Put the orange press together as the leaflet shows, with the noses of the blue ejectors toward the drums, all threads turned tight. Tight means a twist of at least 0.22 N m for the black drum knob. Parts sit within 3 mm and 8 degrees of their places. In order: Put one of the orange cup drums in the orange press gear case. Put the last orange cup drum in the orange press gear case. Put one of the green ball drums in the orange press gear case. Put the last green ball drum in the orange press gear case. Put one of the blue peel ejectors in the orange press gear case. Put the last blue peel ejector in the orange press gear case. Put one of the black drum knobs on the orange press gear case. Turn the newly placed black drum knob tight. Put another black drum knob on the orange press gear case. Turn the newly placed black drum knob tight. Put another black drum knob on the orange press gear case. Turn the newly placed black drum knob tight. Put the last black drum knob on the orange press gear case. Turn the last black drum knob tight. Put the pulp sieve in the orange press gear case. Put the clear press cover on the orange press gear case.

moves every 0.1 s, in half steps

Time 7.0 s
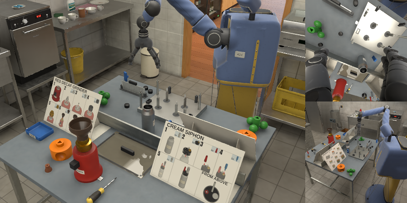C533 R481711684501600500598499480152t500408677i515590678m485590678e503604792

R502496502
hold
R504490502e496498498
R504480502e496488498
R502472502e494480499
R502466502e494474499
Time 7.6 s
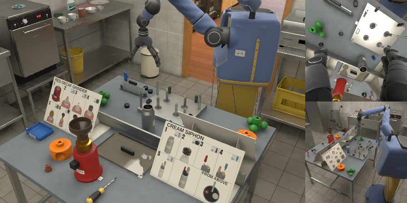C533 R481708684501600500598499480152t500408677i515590678m485590678e503600792

R504460502e496468498
R504452502e498462500
R502446502e500458500
R502450502e498460498
R502452502e496462498
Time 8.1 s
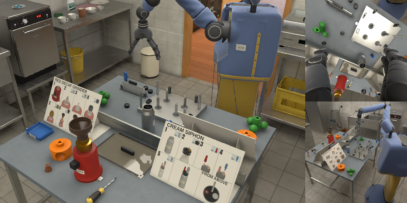C533 R481696684501600500598499480152t500408677i515590678m485590678e504589792

R502456502e494464499
R502458502e494464499
R504456502e496462498
R504454502e496462498
R504452502e496462498
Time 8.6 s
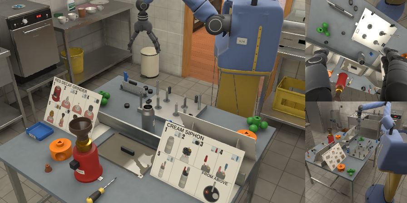C533 R481684684501600500598499480152t500408677i515590678m485590678e504578792

R504456502e494464499
R502456502e496462498
R502456502e496464498
R502458502e496466498
R504460502e496466498
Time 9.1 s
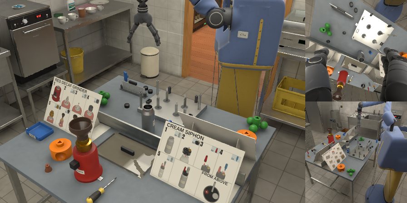C533 R481673684501600500598499480152t500408677i515590678m485590678e504567792

R504458502e496464498
R504458502e494466499
R502458502e494466499
R502458504e494466499
R504456503e496464498
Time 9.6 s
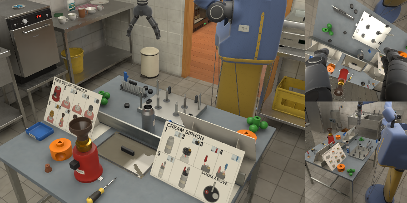C533 R481663684501600500598499480152t500408677i515590678m485590678e504556792

R504456502e496464498
R504456502e496464498
R504458502e494464499
R502454502e496462498
R502454502e496462498
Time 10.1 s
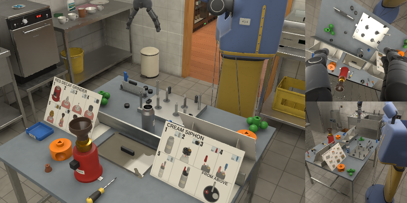C533 R481653684501600500598499480152t500408677i515590678m485590678e504544792

R504458502e494464499
R504456502e494464499
R504456502e494464499
R504454502e496462498
R504454503e496462498
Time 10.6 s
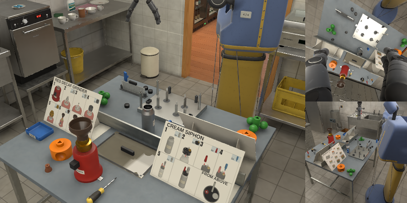C533 R481641684501600500598499480152t500408677i515590678m485590678e504533792

R504456503e496464498
R502460502e494466499
R502466502e492468497
R504474502e490476497
R504482502e492486499
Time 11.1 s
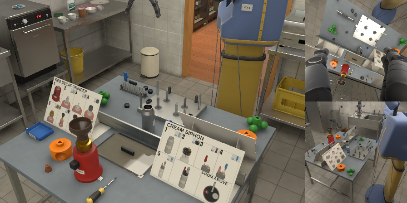C533 R481631684501600500598499480152t500408677i515590678m485590678e503523792

hold
R504494503
hold
hold
hold
hold
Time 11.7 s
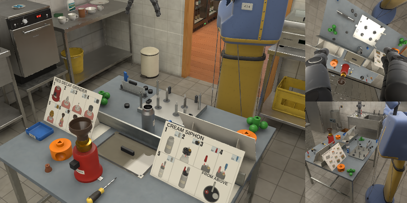C533 R481630684501600500598499480152t500408677i515590678m485590678e503522792

B499499502
B497496505
B495491510
B493487514
B491484519
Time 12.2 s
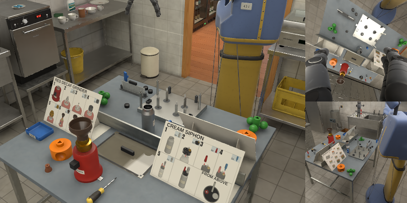C533 R480630681501600500598499483152t500408677i515590678m485590678e500522790

B489481523
B486477527
B485474531
B484471534
B482468538
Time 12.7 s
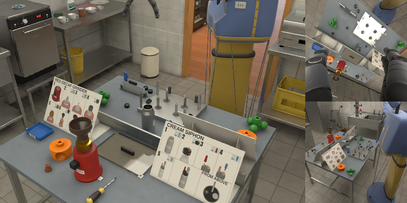C533 R479630673501600500600499492152t500408677i515590678m485590678e487522782

B480465541
B478462544
B478460546
B478459547
B476457549
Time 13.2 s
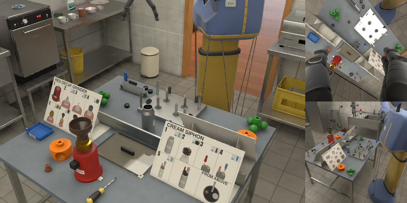C533 R478630658501600500600499510152t500408677i515590678m485590678e468522767

B475456552
B476456552
B475455552
B475455552
B476455552
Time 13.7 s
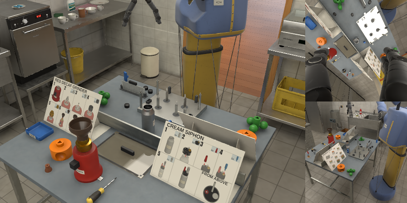C533 R481630640501600500596499529152t500408677i515590678m485590678e450522745

B476456551
B476457551
B477458549
B478460546
B479462544
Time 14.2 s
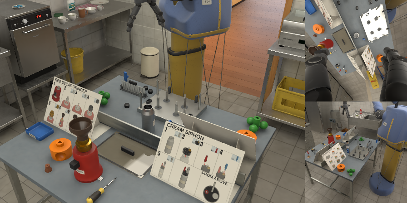C533 R487630624501600500589499546152t500408677i515590678m485590678e436522722

B480464542
B481466539
B483470535
B484473532
B486476528
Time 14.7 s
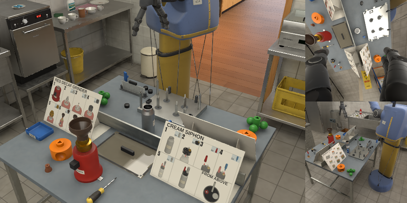C533 R493630613501600501581499559152t500408677i515590678m485590678e429522703

B488479524
B490483520
B492487516
B495491511
B497495506
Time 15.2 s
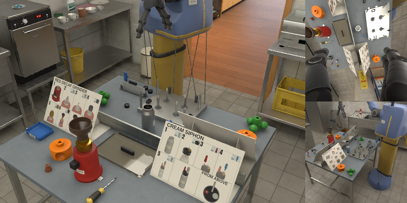C533 R496630609501600501577499564152t500408677i515590678m485590678e427522693

hold
hold
hold
hold
hold
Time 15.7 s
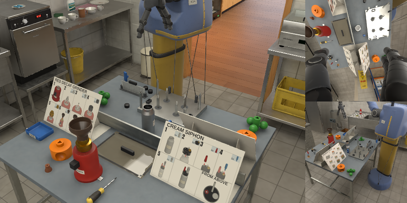C533 R497630608501600500577499564152t500408677i515590678m485590678e426522693

R484512500500502500500t500506500i500494500m500494500
R465530496500506500500t500512500i500488500m500488500
R444550491500510500500t500511500i500489500m500489500
R428566487498514500500t500510499i500490499m500490499
R418578486498516500500t500507499i500489499m500489499
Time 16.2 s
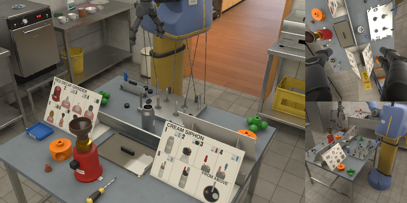C533 R488639606501600501580499560136t500420677i515578679m485578679e419530692

R412582485500516502500t500506500i500489500m500489500
R411584483500516502500t500506500i500488500m500488500
R411584483498516502500t500507500i500487500m500487500e469542496
R409584483498516502500t500508500i500488500m500488500
R409582483498516502500t500508500i500488500m500488500
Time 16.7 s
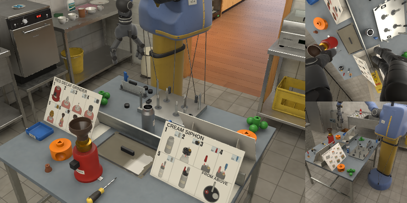C533 R462665599501600501589498546104t500432677i515558678m485558678e410542691

R409584483496518502500t500508500i500488500m500488500
R407584483496518502500t500509500i500488500m500488500
R409584483498516502500t500509500i500495500m500495500
R409584481498516502500t500510500i500495500m500495500
R409584481498518502500t500510500i500497500m500497500
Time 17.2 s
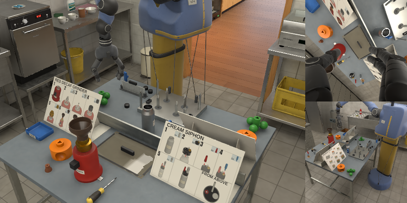C533 R437689594501600501595498531078t500445677i515546678m485546678e404553688

R407584481496518502500t500511500
R407584483496516502500t500505500i500495500m500495500
R409582483498516502500t500502500i500499500m500499500
R409582481498516502500t500504500i500496500m500496500
R407584481498518502500t500502500i500501500m500501500
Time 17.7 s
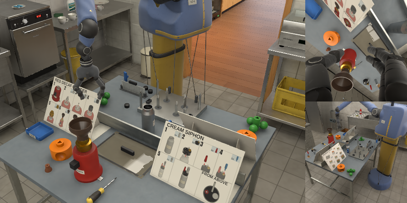C533 R412713588501600501599499516065t500454677i515541678m485541678e401567682

R409582481496518502500t500502500
R409584481496516502500
R409582481496516502500
R407582481496518502500
R409584481498518502500
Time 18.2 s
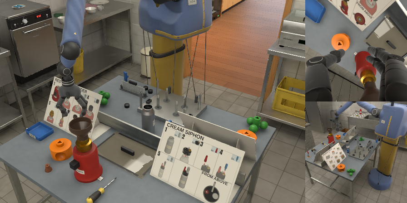C533 R388737582501600501600499500064t500456677i515542678m485542678e401584673

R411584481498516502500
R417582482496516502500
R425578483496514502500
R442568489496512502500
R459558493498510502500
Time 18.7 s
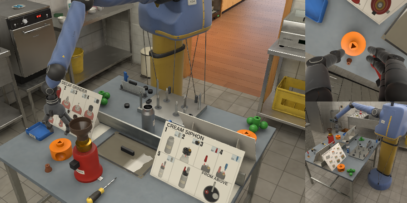C533 R367760576502600501599499486064t500456677i515542678m485542678e404607663

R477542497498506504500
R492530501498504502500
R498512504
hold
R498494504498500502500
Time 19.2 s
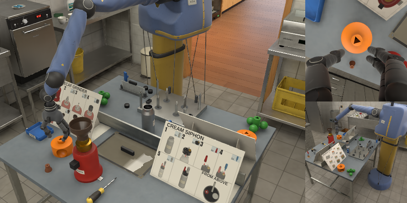C533 R364768576501600501598499483064t500456677i515542678m485542678e406614661

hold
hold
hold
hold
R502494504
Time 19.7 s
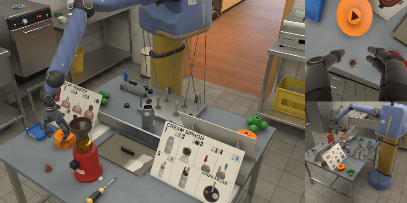C533 R364768576500600500598500483064t500456677i515542678m485542678e406614661

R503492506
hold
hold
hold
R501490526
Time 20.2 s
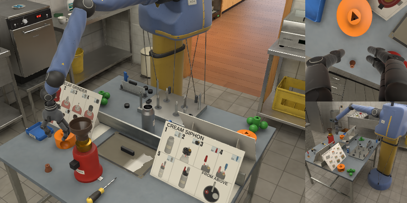C533 R364767576500600500598500483064t500456677i515542678m485542678e405613661

R502484550
R503476576
R505478594
R503486592
R503500578
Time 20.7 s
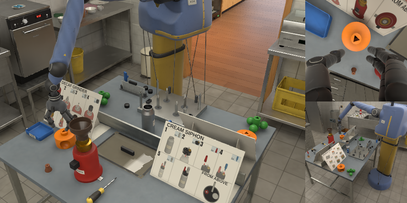C533 R365764595499600500598501483064t500456677i515542678m485542678e401595669

R502514548
R500522520
R501516506
hold
hold
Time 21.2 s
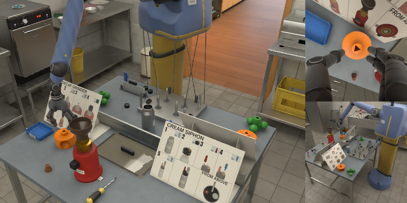C533 R365768601500600500598500483064t500456677i515542678m485542678e401594669

hold
hold
hold
hold
R502498500
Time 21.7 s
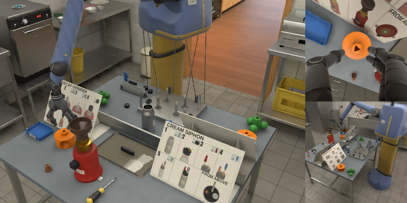C533 R365768601500600500598500483064t500456677i515542678m485542678e401594670

hold
hold
hold
R500510504t500505500i500495500m500495500
R500528504
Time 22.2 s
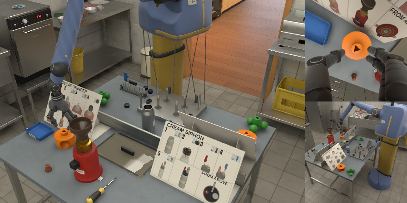C533 R365770601500600500598500483060t500458677i515540678m485540678e401595669

R502538504t500505500i500495500m500495500
R502538504t500505500i500495500m500495500
R500530502t500505500i500495500m500495500
R500520502t500506500i500495500m500495500
R502508504t500506500i500495500m500495500
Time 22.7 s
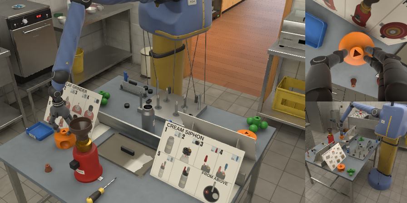C533 R365779601500600500598500483044t500466677i515533678m485533678e402603666

Rt500506500i500495500m500495500
Rt500506500i500495500m500495500
Rt500501500i500495500m500495500
Ri500495500m500495500
R500496502i500495500m500500499
Rt500507498i500497499m500497499
Rt500516495i500492497m500491497
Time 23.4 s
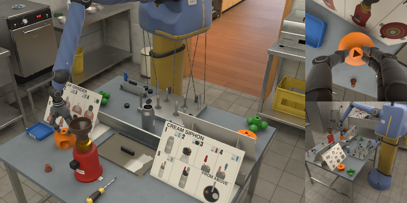C533 R365779601500600500598500483034t500470677i515526678m485528678e402603666

Rt500522492i500487495m500485496
Rt500517495i500489497m500488497
Rt500516495i500489497m500487497
Rt500517494i500488496
Rm500487496
Rt500518494
R500484502i500487496m500486496
R500466502t500519494
R500436504t500520493i500486495m500485495
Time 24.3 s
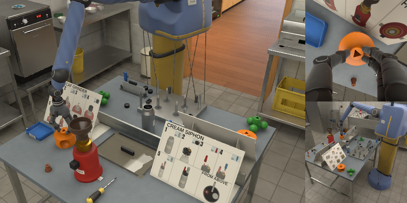C533 R365776601500600500598500483032t500472676i515526678m485527678e401601667

R503408506t500522492i500484495m500483495
R500386504
R502376504
R502372502m500482494e498436531
R500370502
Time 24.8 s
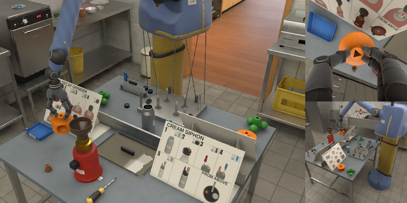C533 R365747601499600499599501483031t500473676i515526678m485527678e400578676

R500374502
R500372502
R502374502
R504382502
R502396502
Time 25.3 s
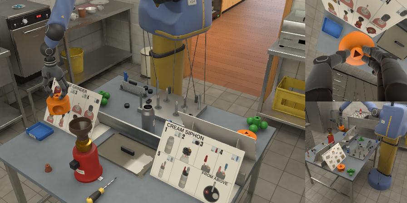C533 R365718601499600500599500483031t500473676i515526678m485527678e403557686

R500414504
R502434502
R500454502
R502472502
R502486502
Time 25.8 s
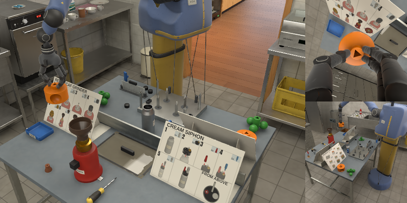C533 R365700601500600500599500483031t500473676i515526678m485527678e406548690

hold
R500494502
hold
B500502500
R502494504 B499510500
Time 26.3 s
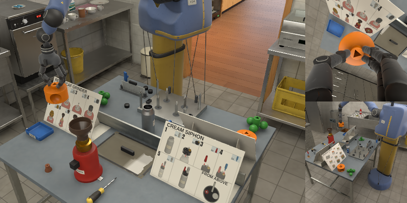C533 R365700601500600500599500483031t500473676i515526678m485527678e407548690

B497521501
B496532501
B495542501
B494550502
B493556502
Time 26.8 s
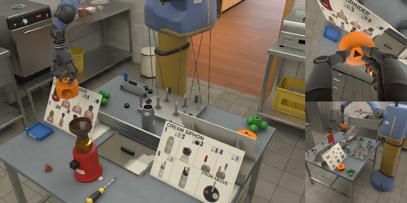C533 R380699615500600500599500483031t500473676i515526678m485527678e420546705

B492562502
B491565502
B492565502
B492565502
B492562502
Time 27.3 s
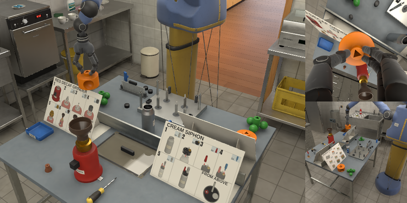C533 R404700639500600500599500484031t500473676i515526678m485527678e445548728

B493557502
B494551501
B495542501
B496532501
B497521501
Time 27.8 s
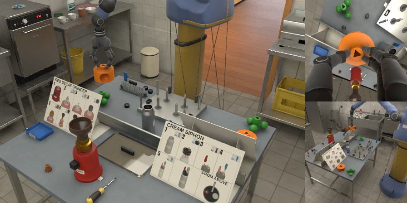C533 R423699657500600500599500485031t500473676i515526678m485527678e462549746

B499510500
hold
hold
hold
hold
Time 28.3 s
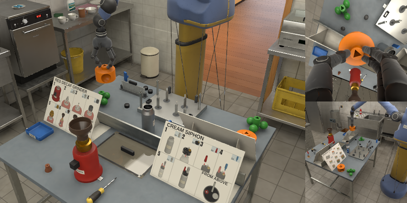C533 R424701658500600500599500484031t500473676i515526678m485527678e464548748

hold
hold
hold
hold
hold
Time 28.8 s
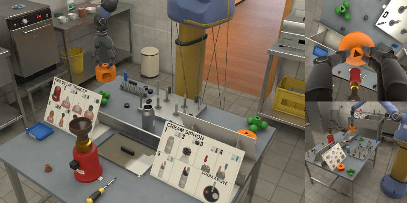C533 R424699659500600500599500484031t500473676i515526678m485527678e464548748

R519502508500492500500
R542510517500482500500
R569520524500470500500
R586528530500462500500
R601536532500456500500
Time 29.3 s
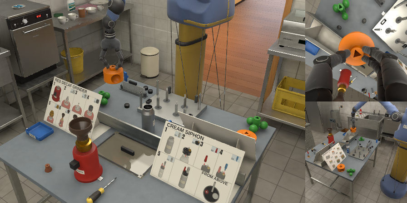C533 R438705663500600500600500505031t500473676i515526678m485527678e466545748

R607540533500452500500
R611542535500450498500
R611542535502450498500
R613542535500450498500
R611542535500452500500
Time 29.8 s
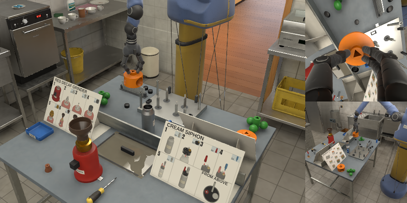C533 R467718671500600500587500550031t500473676i515526678m485527678e470543744

R609542535500452500500
R609542535502452498500
R603544534502454498500
R590544529500458498500
R570544526500464498500
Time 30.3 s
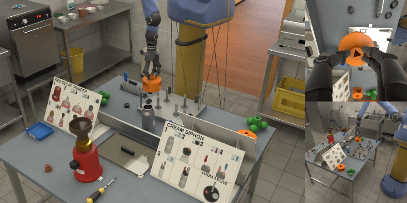C533 R495731680500600500557500582031t500473676i515526678m485527678e473549734

R551540518500472500500
R528532513500482500500t500521492i500483494
R513524508500490498500
R502510504
R500500504500498500500
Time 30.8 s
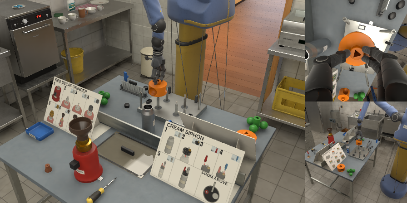C533 R503740682500600500543500590031t500473676i515526678m485527678e472557729

hold
hold
hold
R502504498500502496500
R502512496499502492500
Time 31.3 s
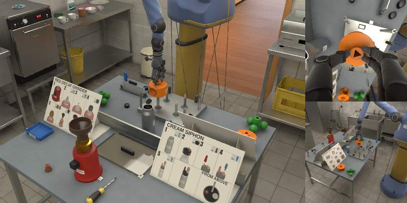C533 R503741682501600500543499590031t500473676i515526678m485527678e472557729

R502516498
R500516502498500498500
R502516504
R502516504
R500514502
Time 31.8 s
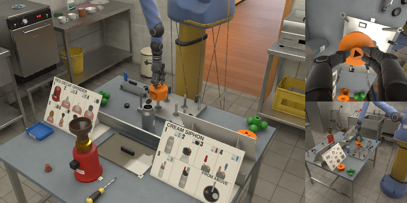C533 R503747682504600500544499590031t500473676i515526678m485527678e470562727

R500514502
R500516502
R500518504
R500522504
R500526504
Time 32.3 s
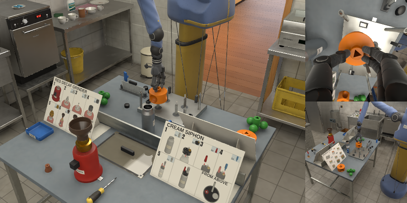C533 R503754681504600500544499590031t500473676i515526678m485527678e469568725

R500530504
R500532502
R500532502
R500534504
R500530502
